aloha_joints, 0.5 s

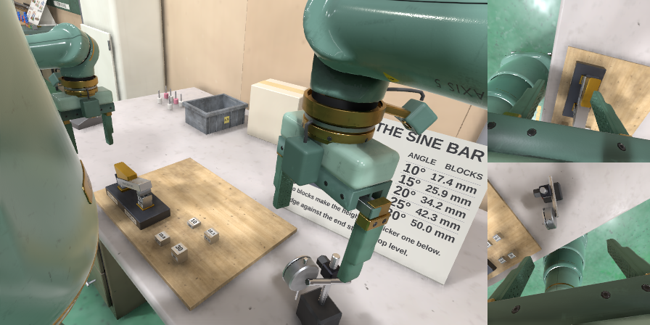R joints 75 36 -90 117 106 -106 115, 360 -120 286, 0 0 -100, 0 -100 0, 110. L joints -40 25 27 132 77 -118 147, 156 404 173, 0 -3 -100, 95 31 -1, 70. Torso joints 475. Camera 160 -308 514, 43 75 -50, 89 -45 8
[-0.701, 0.439, 0.468, 2.301, 1.350, -2.062, 2.564, 0.63, 1.308, 0.625, -1.576, 2.048, 1.853, -1.844, 2.014, 1.00, 0.475]

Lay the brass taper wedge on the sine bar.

[-0.706, 0.435, 0.464, 2.307, 1.336, -2.060, 2.565, 0.63, 1.308, 0.626, -1.576, 2.049, 1.853, -1.844, 2.014, 1.00, 0.475]
